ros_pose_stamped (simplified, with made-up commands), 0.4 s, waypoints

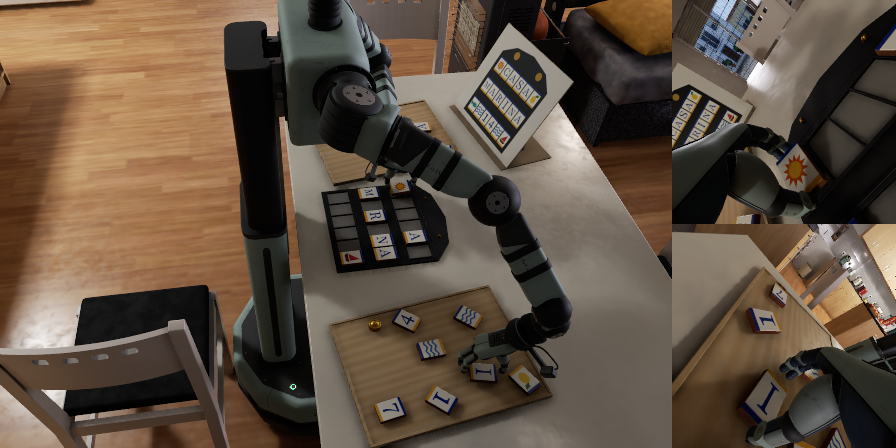R 326 -484 30, 0 1 -100, -98 22 0, 67, tips 12 -1 105, 19 79 105, 5 79 105, -8 34 55. L 267 94 32, 7 7 -100, -100 -2 -7, 51, tips 14 -7 105, 20 -71 106, 5 -71 105, -8 -36 47. Base. Camera -74 -1090 1170, 9 68 -73, 99 -13 0
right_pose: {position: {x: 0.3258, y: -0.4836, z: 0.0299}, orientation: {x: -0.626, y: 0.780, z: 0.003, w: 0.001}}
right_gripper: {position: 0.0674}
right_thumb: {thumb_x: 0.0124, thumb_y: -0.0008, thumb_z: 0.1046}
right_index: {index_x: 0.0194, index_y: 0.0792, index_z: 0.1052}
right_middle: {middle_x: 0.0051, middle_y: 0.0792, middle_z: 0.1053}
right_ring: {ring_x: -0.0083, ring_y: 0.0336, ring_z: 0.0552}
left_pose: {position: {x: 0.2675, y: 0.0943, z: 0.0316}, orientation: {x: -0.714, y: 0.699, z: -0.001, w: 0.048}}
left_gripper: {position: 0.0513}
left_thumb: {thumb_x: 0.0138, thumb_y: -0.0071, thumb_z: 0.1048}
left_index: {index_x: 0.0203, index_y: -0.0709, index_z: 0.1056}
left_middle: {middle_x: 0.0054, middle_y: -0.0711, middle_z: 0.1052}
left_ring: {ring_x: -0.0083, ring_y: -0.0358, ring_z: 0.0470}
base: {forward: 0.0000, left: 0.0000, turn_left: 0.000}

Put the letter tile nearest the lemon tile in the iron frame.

right_pose: {position: {x: 0.3267, y: -0.4837, z: 0.0228}, orientation: {x: -0.626, y: 0.780, z: 0.002, w: 0.002}}
right_gripper: {position: 0.0593}
right_thumb: {thumb_x: 0.0125, thumb_y: 0.0038, thumb_z: 0.1047}
right_index: {index_x: 0.0204, index_y: 0.0740, index_z: 0.1053}
right_middle: {middle_x: 0.0050, middle_y: 0.0744, middle_z: 0.1053}
right_ring: {ring_x: -0.0083, ring_y: 0.0336, ring_z: 0.0562}
left_pose: {position: {x: 0.2660, y: 0.0929, z: 0.0254}, orientation: {x: -0.714, y: 0.699, z: -0.002, w: 0.046}}
left_gripper: {position: 0.0365}
left_thumb: {thumb_x: 0.0148, thumb_y: -0.0212, thumb_z: 0.1038}
left_index: {index_x: 0.0194, index_y: -0.0637, index_z: 0.1054}
left_middle: {middle_x: 0.0052, middle_y: -0.0644, middle_z: 0.1042}
left_ring: {ring_x: -0.0082, ring_y: -0.0359, ring_z: 0.0469}
base: {forward: 0.0000, left: 0.0002, turn_left: 0.000}
